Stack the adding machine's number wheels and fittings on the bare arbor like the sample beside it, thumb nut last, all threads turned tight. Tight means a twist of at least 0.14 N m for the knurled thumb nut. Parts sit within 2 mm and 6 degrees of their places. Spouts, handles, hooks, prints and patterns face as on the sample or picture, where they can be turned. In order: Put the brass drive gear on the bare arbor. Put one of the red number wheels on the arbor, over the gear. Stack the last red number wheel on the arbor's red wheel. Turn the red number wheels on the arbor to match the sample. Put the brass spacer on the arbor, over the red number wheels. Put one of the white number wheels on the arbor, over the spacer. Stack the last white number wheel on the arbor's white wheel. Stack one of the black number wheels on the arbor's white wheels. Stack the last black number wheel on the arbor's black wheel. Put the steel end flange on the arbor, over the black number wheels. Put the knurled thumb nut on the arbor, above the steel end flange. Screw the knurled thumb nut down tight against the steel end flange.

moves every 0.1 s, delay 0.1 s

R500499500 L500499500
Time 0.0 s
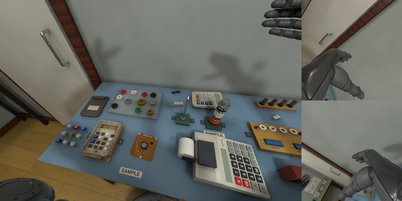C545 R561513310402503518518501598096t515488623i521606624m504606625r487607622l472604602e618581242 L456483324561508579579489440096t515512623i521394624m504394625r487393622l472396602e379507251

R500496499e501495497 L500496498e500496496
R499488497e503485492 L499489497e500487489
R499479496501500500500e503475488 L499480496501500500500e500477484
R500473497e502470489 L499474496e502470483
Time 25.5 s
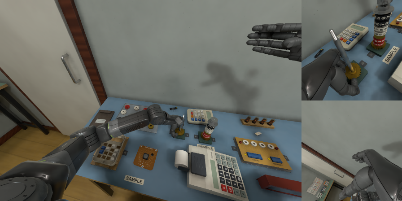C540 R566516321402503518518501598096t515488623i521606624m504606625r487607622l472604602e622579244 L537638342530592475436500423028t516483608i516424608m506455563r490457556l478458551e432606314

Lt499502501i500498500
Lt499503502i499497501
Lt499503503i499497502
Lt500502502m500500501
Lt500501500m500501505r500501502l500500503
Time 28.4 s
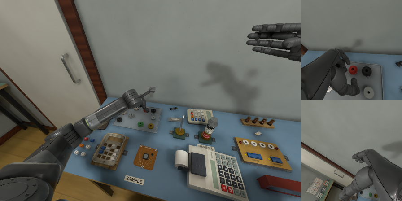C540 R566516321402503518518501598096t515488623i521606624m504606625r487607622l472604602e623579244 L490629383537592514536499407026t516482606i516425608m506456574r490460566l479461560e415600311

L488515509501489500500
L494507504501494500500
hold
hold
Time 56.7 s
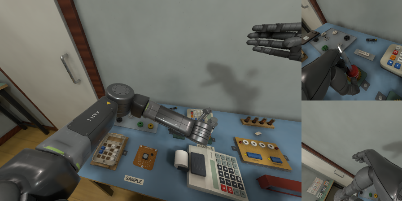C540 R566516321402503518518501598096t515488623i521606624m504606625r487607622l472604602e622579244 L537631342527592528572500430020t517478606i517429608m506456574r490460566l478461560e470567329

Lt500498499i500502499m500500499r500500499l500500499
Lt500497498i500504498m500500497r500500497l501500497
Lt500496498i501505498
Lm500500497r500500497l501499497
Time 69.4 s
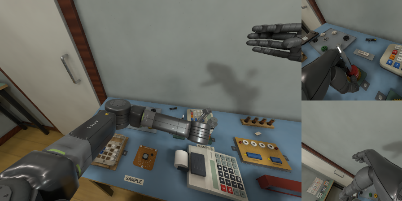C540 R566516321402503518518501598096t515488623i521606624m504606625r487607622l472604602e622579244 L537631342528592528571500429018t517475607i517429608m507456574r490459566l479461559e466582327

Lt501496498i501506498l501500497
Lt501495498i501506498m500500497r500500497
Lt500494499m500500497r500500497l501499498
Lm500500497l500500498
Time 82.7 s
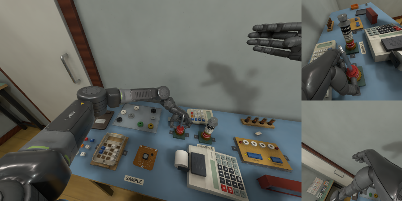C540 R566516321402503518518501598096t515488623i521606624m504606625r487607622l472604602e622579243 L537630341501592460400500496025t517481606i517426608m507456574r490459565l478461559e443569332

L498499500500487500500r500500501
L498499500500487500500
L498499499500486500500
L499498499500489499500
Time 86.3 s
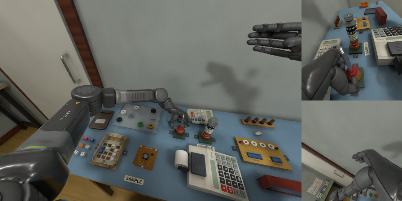C540 R566516321402503518518501598096t515488623i521606624m504606625r487607622l472604602e622579243 L538630341505592461401500486024t517480607i517427608m507456564r490458557l478458551e440569332

Lm500501507r500501504l501503505
Lm500500506r500500503l501501505
Lr500500502
Lm500500503r500500502l500500503
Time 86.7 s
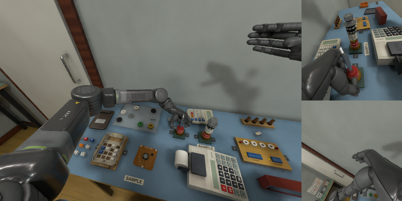C540 R566516321402503518518501598096t515488623i521606624m504606625r487607622l472604602e622579243 L537630341506592461401500486024t517480607i516426608m507457572r490460562l479461557e440569332

Lr500500502
L499497500r500500502
L497489500500499500500r500500502e498490501
L494481501500497500500r500500502
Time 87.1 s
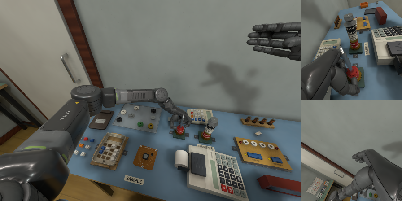C540 R566516321402503518518501598096t515488623i521606624m504606625r487607622l472604602e622579243 L537628341506592460401500486024t517480607i516426608m507457574r490460565l478461559e439567332

L488484505501491500500
L481493507501485500500
L476497509500481500500
L475498509500481500500
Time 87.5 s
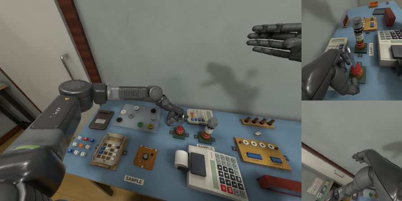C540 R566516321402503518518501598096t515488623i521606624m504606625r487607622l472604602e622579243 L531624345513592463406500467024t517480607i516426608m507457574r490460566l478461559e430561331

L476500509500481500500
L477499509500480500500e479480494
L479499508501480501500
L480500507501481501500
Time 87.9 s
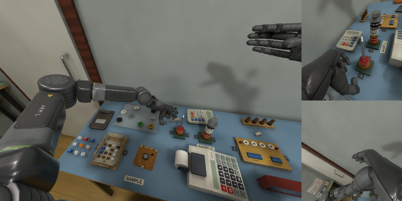C540 R566516321402503518518501598096t515488623i521606624m504606625r487607622l472604602e622579243 L522625349523592469419500441024t517480607i516426608m507457574r490460566l478461559e420553329

L479501508500482501500
L478502509500482500500
L482505507500485500500
L487507504500489500500
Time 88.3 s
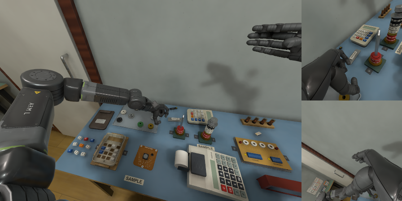C540 R566516321402503518518501598096t515488623i521606624m504606625r487607622l472604602e622579243 L514626353529592476436500423024t517480607i516426608m507457574r490460566l478461559e414551326

L494504502
L498500500500498500500
hold
L500499499
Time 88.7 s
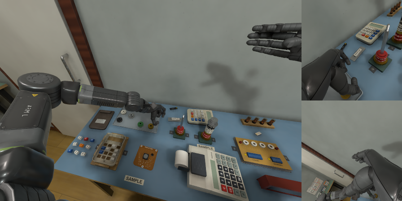C540 R566516321402503518518501598096t515488623i521606624m504606625r487607622l472604602e622579243 L512627354530592477440500420024t517480607i516426608m507457574r490460566l478461559e412552325

hold
hold
L508501496499499498500t499502499i500498499e506501503
L516503492497497495500
L523505489495496493500
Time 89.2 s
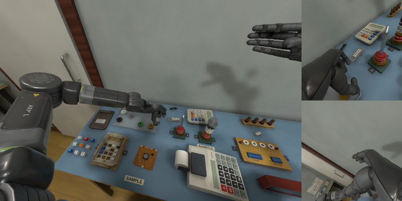C540 R566516321402503518518501598096t515488623i521606624m504606625r487607622l472604602e623579243 L516628352534591476442500419026t516482606i516424607m507457574r490460566l478461559e414554326

L526505488495495492500t500501500
L527505487495495491500
L526505487495495491500
L521504490496496493500
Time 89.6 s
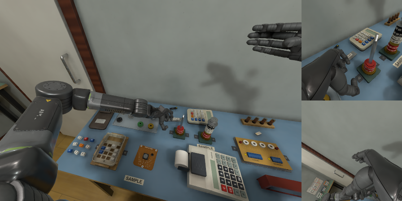C540 R566516321402503518518501598096t515488623i521606624m504606625r487607622l472604602e622579243 L527630347546584472447500415027t516482606i516424607m507457574r490460566l478461559e419564327

L516503493497496495500
L509501495498498497500
hold
L499499499500500499500
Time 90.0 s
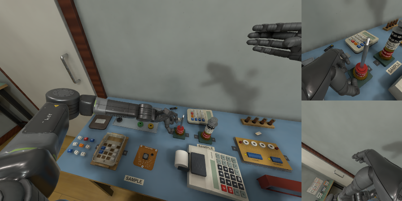C540 R566516321402503518518501598096t515488623i521606624m504606625r487607622l472604602e622579243 L532631345551581470450499413027t516483606i516424607m507457574r490460566l478461559e420569328

hold
hold
L505501497
L510503494
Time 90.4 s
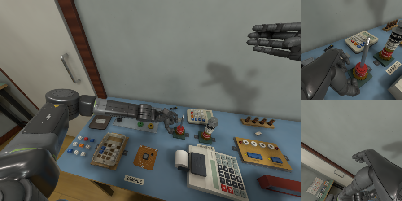C540 R566516321402503518518501598096t515488623i521606624m504606625r487607622l472604602e622579243 L532632345551581470450500413027t516483606i516424607m507457574r490460566l478461559e421569328

L512504492
L511504493
L508505495e510504502
L506505496e507504501
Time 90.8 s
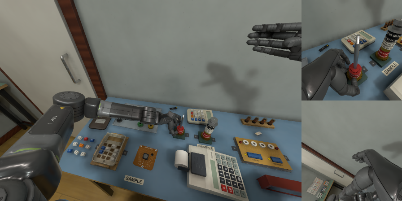C540 R566516321402503518518501598096t515488623i521606624m504606625r487607622l472604602e622579243 L537635342551581470450500413027t516483606i516424607m507457574r490460566l478461559e425573328

L503503498e504503500
hold
L500499498m499499500
Lt500497500i500502500
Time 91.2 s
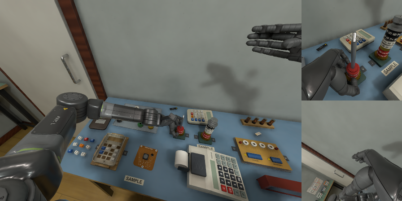C540 R566516321402503518518501598096t515488623i521606624m504606625r487607622l472604602e622579243 L538636342551581470450500413027t516483606i516424607m506457574r490460566l478461559e426574328

Lt501492500i501508501
Lt501489500i501511501
Lt501491500i501507500
Lt500503500i500501499
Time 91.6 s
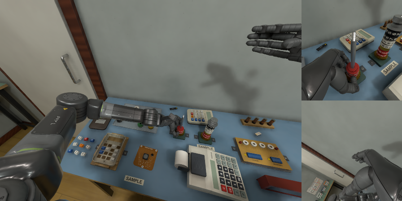C540 R566516321402503518518501598096t515488623i521606624m504606625r487607622l472604602e622579243 L538635342551581470450500413018t517476607i517431609m506456574r490460566l478461559e426574328

Lt500500498i501505497m501501499r500500499l501500499
Lt500496497i501509496m501500497r500500497l501500497
Lt500493498m500500497
Lt500495498i501506498m500500497r500500497l501500497
